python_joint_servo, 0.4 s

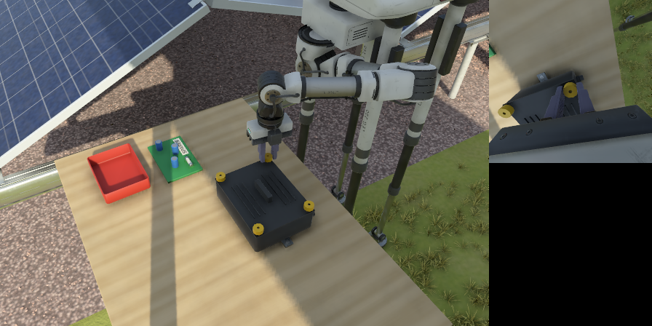R joints -101 108 75 128 67 90 -109, 541 192 89, 0 0 -100, -98 18 0, 24. Torso joints 558. Base. Camera 1036 902 914, -36 -61 -70, -86 51 0
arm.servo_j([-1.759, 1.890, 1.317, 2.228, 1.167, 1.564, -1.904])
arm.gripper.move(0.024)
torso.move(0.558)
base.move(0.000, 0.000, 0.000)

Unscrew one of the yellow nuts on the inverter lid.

arm.servo_j([-1.762, 1.923, 1.333, 2.227, 1.148, 1.539, -2.553])
arm.gripper.move(0.039)
